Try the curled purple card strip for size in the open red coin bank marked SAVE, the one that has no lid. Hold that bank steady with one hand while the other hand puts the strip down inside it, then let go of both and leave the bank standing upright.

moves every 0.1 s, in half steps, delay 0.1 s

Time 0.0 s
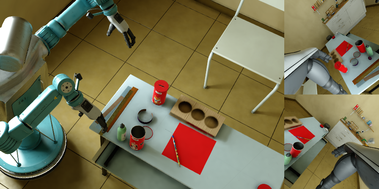C557 R473822424500600500586500449096t515488623i521606624m504606625e399800392 L497812524500600500414500552096t515512623i521394624m504394625e463811590

hold
R500504500e505510498 L500504500e505510498
R503516499e517534496 L503516499e516526491
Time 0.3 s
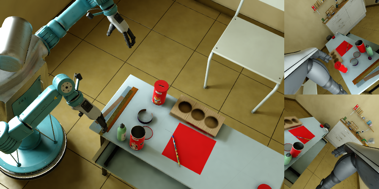C557 R473822424500600500586500449096t515488623i521606624m504606625e399800392 L497812524500600500414500552096t515512623i521394624m504394625e463811590

R505532498e524556492 L505530498e525544486
R505546498501500503500e530568490 L505542498501500503500e527556485
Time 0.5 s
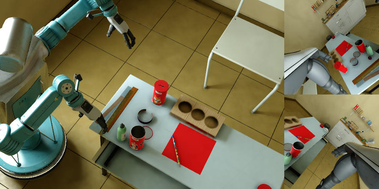C557 R473825424500600500586500449096t515488623i521606624m504606625e400803392 L497815523500600500414500552096t515512623i521394624m504394625e465813590

R503554499e530576488 L503552497e527564487
R502552501e530574488 L503554499e526566489
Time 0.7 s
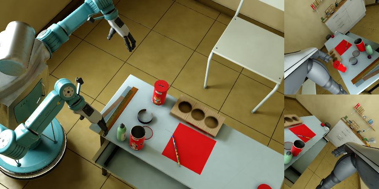C557 R474830423499600501586501449096t515488623i521606624m504606625e403810391 L498820523499600500414499552096t515512623i521394624m504394625e468819588

R500550500e528570489 L500550500e524562488
R500548500e525564490 L500546500e521558489
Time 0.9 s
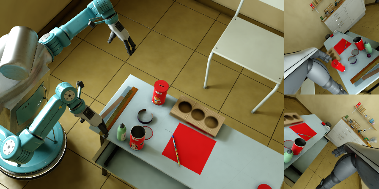C557 R474836423499600501586501449096t515488623i521606624m504606625e407819389 L498826523499600500414499552096t515512623i521394624m504394625e470827587

R500544500e524560492 L500544500e521556489
R500538500e524554494 L500540500e520550488
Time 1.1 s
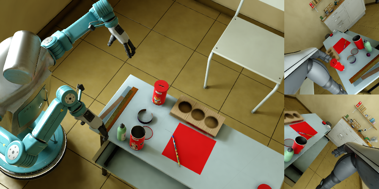C557 R474842423499600501586501449096t515488623i521606624m504606625e411829388 L498832523499600500414499552096t515512623i521394624m504394625e474836585

R500542500e522554493 L500542500e516548491
R500536500e518542492 L500536500e513540494
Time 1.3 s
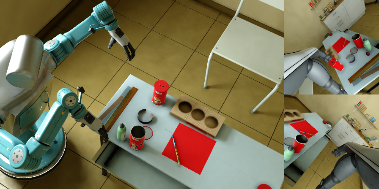C557 R474845423499600501586501449096t515488623i521606624m504606625e412832387 L498835523499600500414499552096t515512623i521394624m504394625e475839585

R500536500e514536491 L500536500e510538497
R500540500e511534487 L500538500e507538498
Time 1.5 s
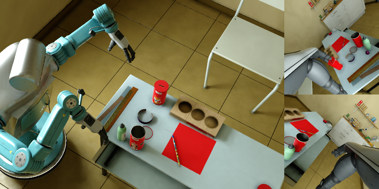C557 R474849423499600501586501449096t515488623i521606624m504606625e414837386 L498839523499600500414499552096t515512623i521394624m504394625e476843584

R500544500e510534487 L500544500e506542502
R497534501e509526488 L497536501e504536501
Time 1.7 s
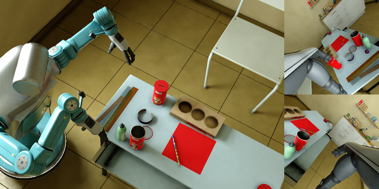C557 R474854423499600501586501449096t515488623i521606624m504606625e415841385 L498844523499600500414499552096t515512623i521394624m504394625e477848584

R497528503e508524490 L495530502e504534500
R497524501500500500500e510522491 L497524503e510532495
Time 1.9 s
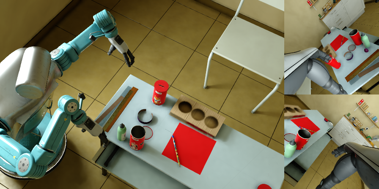C557 R474857423499600500586501449096t515488623i521606624m504606625e416844384 L498847523499600500414499552096t515512623i521394624m504394625e477852584

R497514501 L497516501500500500500e508524497
R495500502499500497500 L495502502499500497500
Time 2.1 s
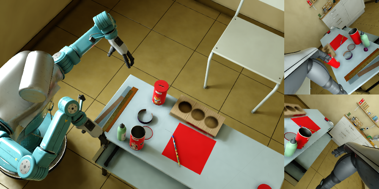C557 R474860423499600500586501449096t515488623i521606624m504606625e417846383 L498850523499600500414499552096t515512623i521394624m504394625e478855584

hold
R500502500500500500500
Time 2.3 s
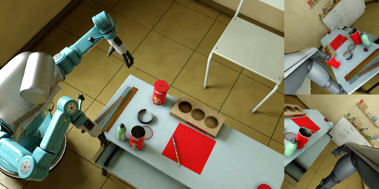C557 R473859424500600500586500449096t515488623i521606624m504606625e417847383 L497849524500600500414501552096t515512623i521394624m504394625e478856583

hold
hold
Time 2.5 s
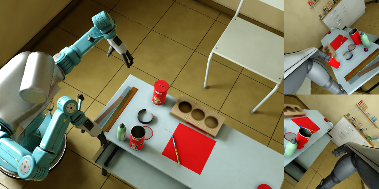C557 R473860424500600500586500449096t515488623i521606624m504606625e417847383 L497850524500600500414500552096t515512623i521394624m504394625e478856584

R510504497505498498500e493502491 L509508488500508500500t500496501i500505501m500505500
R519510495512496496500e488506482 L518516475500518500500t500490501i500510501m500511500
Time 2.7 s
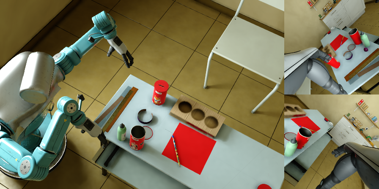C557 R473860424500600500586500449096t515488623i521606624m504606625e417847383 L497850523500600500415500552096t515512623i521394624m504394625e478856584

R525516490517496494500e483510476 L525522464499526502500t500489501i500512501m500512500
R529516492520494493500e480512473 L529524460500530500500t500488500i500512500m500512500
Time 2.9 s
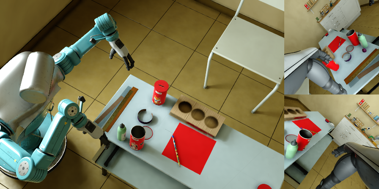C557 R476861423502600506587501450096t515488623i521606624m504606625e416847381 L499852520500600500419500559089t515505624i521402626m504401625e479857583

R531518491523494490500e482516474 L531526454500534500500t500488500i500511500m500512500
R537522489526492489500e484532470 L532528452500536500500t500488500i500511500m500512500
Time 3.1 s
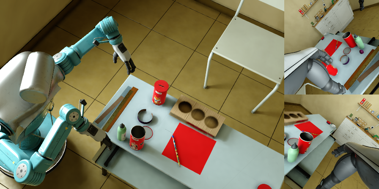C557 R479863423505599513588502452096t515488623i521606624m504606625e414848378 L502854516500600500427500568075t515499624i521409626m504408625e480858583

R539522487526492489500 L534528451500536500500t500487500i500511500m500512500
R539520487526492489500 L534528451500536500500t500488500i500512500m500512500
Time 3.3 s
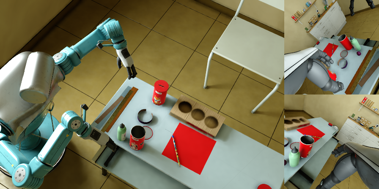C557 R484865421509596525590503456096t515488623i521606624m504606625e412853374 L507858509500600500439499580057t515489624i521418626m504417625e482859580

R539522489526492489500 L534528451498536499500t500489500i500512500m500512500
R539524487528492489500 L534528451498536499500t500491500i500512500m500512500
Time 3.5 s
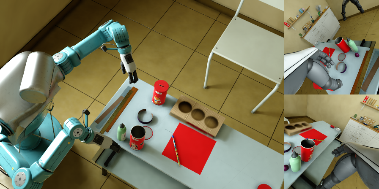C557 R487867421511594532591503458096t515488623i521606624m504606625e412856373 L509860505499600500448499585046t515484624i521423626m504423625e484859578

R539522489528492489500 L532528452500536500500t500491500i500506500m500505500
R538524491526494489500 L532530450500536500500t500497500i500505500m500505500
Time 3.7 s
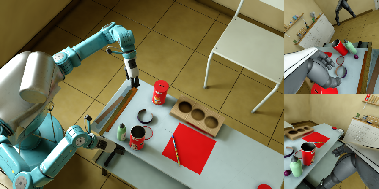C557 R492869420514590542592504461096t515488623i521606624m504606625e411861372 L513863500500600500460500592034t515479624i521431626m504430625e486860575

R540524492526494489500 L534532451500536500500t500497500
R540526492525492490500 L533532455500536500500i500503499m500502499
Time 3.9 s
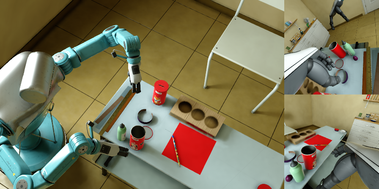C557 R496871419516585550593504464096t515488623i521606624m504606625e411866371 L516866494499600500473499596029t515476624i521433626m504432625e489860571

R538526496526492489500 L531534454498536499500t500491498i500507498m500503499e521504463
R537526497526492489500 L530538456498536499500t500499500i500501500m500501500e523508457
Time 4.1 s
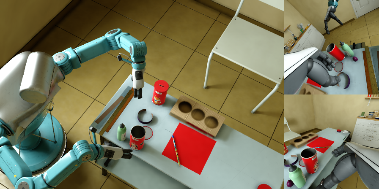C557 R500874419517579559594503467096t515488623i521606624m504606625e411871370 L520870489499600500486499599026t515475624i521435625m504433625e492861566

R537526497528492489500 L529540458500536500500t500494499i500503500m500502500e523512453
R541530499525492490500 L529546460500534500500t500502501i500496501m500499501
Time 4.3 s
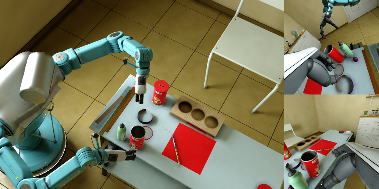C557 R504876419519572567595502470096t515488623i521606624m504606625e412877371 L523874484499600500500500600021t515471624i521437625m504434625e494862562

R545532505523490492500 L527556457499532497500
R549538511517488494500 L527570457500530500500
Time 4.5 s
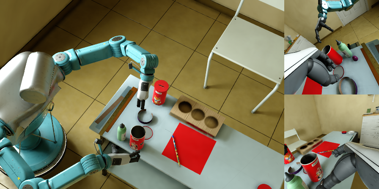C557 R509879419519565574597502474096t515488623i521606624m504606625e413881372 L526879480499600500512500599021t515471624i521436625m504434625e497863557

R551542518512488496500 L525580463500526500500
R544540526508486497500 L519582473500524500500
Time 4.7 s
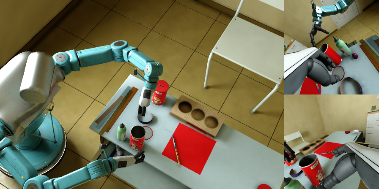C557 R514883420516560578598501479096t515488623i521606624m504606625e416885376 L529887475499600500523500597024t515472625i521434625m504434626e499866551

R533534532503488497500 L510574487501520498500
R523528530503490499500 L505562493501516498500
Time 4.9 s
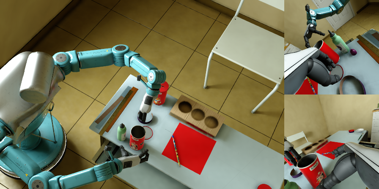C557 R518887423513558581599501484096t515488623i521606624m504606625e420887381 L530896473499600500531500595024t515472625i521434625m504434626e500870547

R512516520 L501534498
L500512500
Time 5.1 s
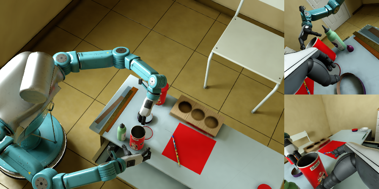C557 R520890426510557581599501488096t515488623i521606624m504606625e423887384 L531902472499600501536500593024t515472625i521434625m504434626e500873546

hold
hold
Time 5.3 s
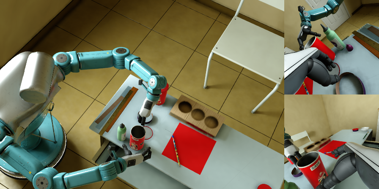C557 R521890427510557581599500487096t515488623i521606624m504606625e423888385 L530902472500600501536500593024t515472625i521434625m504434626e500874546

R504512523500490500500t500502501i500498501m500497500 L497514501498504499500e499500508
R507524548501482498500t500505501i500495501m500495500 L494528504498506499500
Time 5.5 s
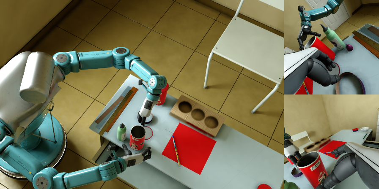C557 R521891428508557582600500490096t515488623i521605624m504606625e424888387 L530903473500600500537500593024t515472625i521434625m504434626e500874547

R508534561501478498500t500504501m500495500 L496534505
R505536560498478499500t500504501i500498501m500499500 L497532503
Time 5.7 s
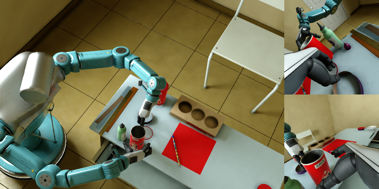C557 R522893433503557582600500496096t515491624i521602625m504603625e426888389 L530906473500600500538500592024t515472625i521434625m504434626e500875547

R504532551498482499500t500501500i500499500m500498500 L497526501
R502526539500486500500e514492529 L500520500
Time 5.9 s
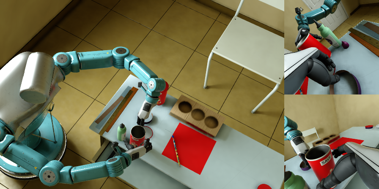C557 R522897440497557582600500504094t515493624i521601625m504602625e429889394 L530909473500600500538500592024t515472625i521434625m504434626e500876548

R501514520i500499500e508490514 L500512500
hold
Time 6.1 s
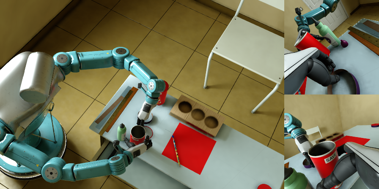C557 R522900443493557582600500509092t515493624i521600626m504601625e430888397 L530911473500600500538500592024t515472625i521434625m504434626e499877549

hold
R500500500
R500500500t500504500i500498500m500497500 Lt500496500i500503500m500503500
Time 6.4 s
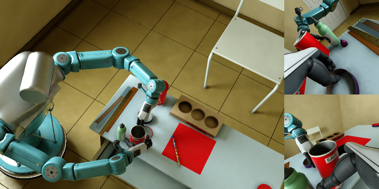C557 R522900443493557582600500509092t515493624i521600626m504600625e431888398 L530911473500600500538500592024t515472625i521434625m504434626e499877549

Rt500509500i500492500m500492500 Lt500494500i500505500m500506500
Rt500513500i500489500m500488500 Li500505500
Rt500511500i500489500m500488500 Lt500495500i500505500m500506500
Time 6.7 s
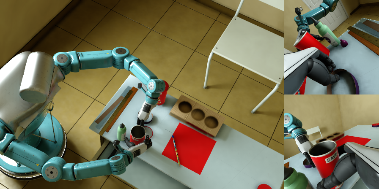C557 R522900443493557582600500508085t515497624i521597626m504597625e431888398 L530911473500600500538500592019t515470625i521436625m504436626e499877549

Rt500506500i500496500m500495500 Lt500495500i500505500m500506500
Rt500503500i500496500m500496500 Lt500495500i500505500m500506500
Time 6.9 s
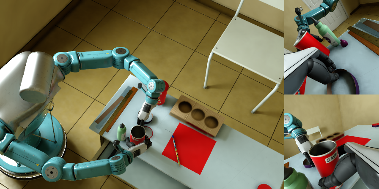C557 R522900443493557582600500508069t516505624i521589626m504589625e431888398 L530911473500600500538500592013t515467625i521439625m504440626e499877549

Rt500506500i500498500m500499500 Lt500495500i500506500m500506500
Rt500515500i500492500m500495500 Lt500495500i500506500m500506500
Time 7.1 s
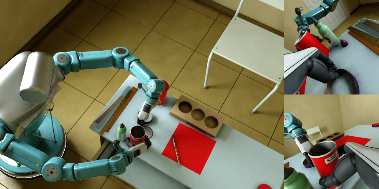C557 R522900443493557582600500508067t516506624i521588626m504588625e431888398 L530911473500600500538500592006t515464625i521442626m504444626e499877549

Rt501524498i500487500m500493499 Lt500495500i500506500
Rm500492499 Lt500496499i500503499m500503499
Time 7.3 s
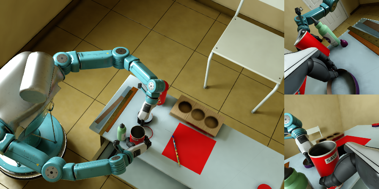C557 R522900443493557582600500508065t515508624i521587626m504588625e431888398 L530911473500600500538500592000t515460625i521446626m504448626e499877549

Rt501520498m500491499 Lt501487495i499509496m500506497
Rt501517498i499489499m500492499 Lt502478491i499515494m500509496
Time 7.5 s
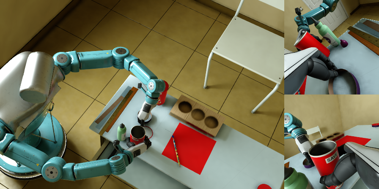C557 R522900443493557582600500508063t515509624i521587626m504588625e431888398 L530911473500600500538500592000t515460625i521447626m504448626e499877549

Rt501515499i499491499m500493499 L500498500t502475489i498517492m501509495
Rt501513499i499492499 L500482500493498502500i498517493
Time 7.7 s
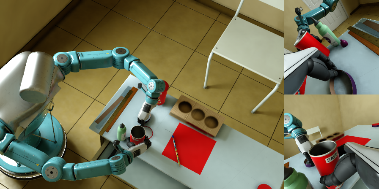C557 R522900443493557582600500508063t515509624i521587626m504588625e431888398 L530911473500600500538500592000t516459624i522447626m504450625e499877549

Rt500511500i500494500m500495500 L501462503487494501500
Rt500509500i500495501m500496500 L500442504480488501500i492512495
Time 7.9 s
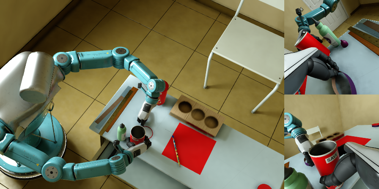C557 R522900443493557582600500508063t516509624i521587625m504587625e431888398 L529910473500600498538502593000t516457624i527451625m505452624e499877549

Rt500508500i500496501m500497500 L500428504476486501500
Rt500508500i500496500m500496500 L499418502473484502500i494512494
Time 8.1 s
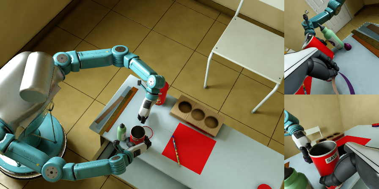C557 R522900443493557582600500508064t516508624i521587625m504588625e431888398 L530904473499600491534509594000t515456624i526451625m505452624e498876552

Rt500512499i500493499m500495499 L500410500471482504500i498515492
Rt500516499i500490499m500493499 L498408493469482503500e488486530
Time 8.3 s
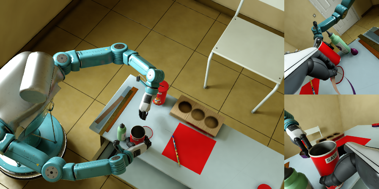C557 R522900443493557582600500508065t516508625i521587626m504588625e431888398 L530895473500598481529518594000t514456624i521448626m505452624e497875555

L497410486467482502500e490486526
Rt500514499i500493500m500494499 L495416479467482502500i494514493e493490519
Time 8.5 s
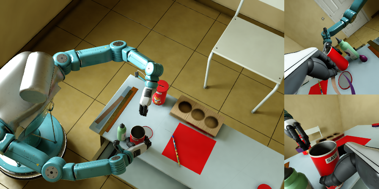C557 R522900443493557582600500508064t516508624i521587625m504587625e431888398 L529885472500595470522529593000t515456624i525449625m505451624e496874558

Rt500511500i500494501m500496500 L496426473469482503500i494513494
Rt500510500i500495501 L493434463467482502500i495514494
